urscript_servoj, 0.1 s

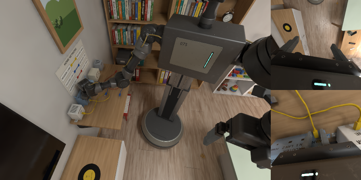R joints 21 19 43 65 56 -86 -30, 370 -667 49, 4 -10 -99, 95 30 1, 28. L joints 137 -6 -143 54 -84 69 129, 590 143 636, 0 0 -100, 0 100 0, 110. Torso joints 928. Base. Camera 754 -44 969, -56 -26 -79, -42 91 0
servoj([0.3649, 0.3295, 0.7485, 1.1403, 0.9817, -1.4956, -0.5246]) # right
rq_move(191) # right
servoj([2.3939, -0.0988, -2.4917, 0.9363, -1.4651, 1.2072, 2.2446]) # left
rq_move(0) # left
set_torso([0.928])
set_base([0.000, 0.000, 0.0000])

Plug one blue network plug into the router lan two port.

servoj([0.2888, 0.3512, 0.6489, 1.2515, 1.0401, -1.6112, -0.5470]) # right
servoj([2.3953, -0.0961, -2.4855, 0.9398, -1.4679, 1.2022, 2.2459]) # left
set_base([0.000, 0.000, -0.0002])
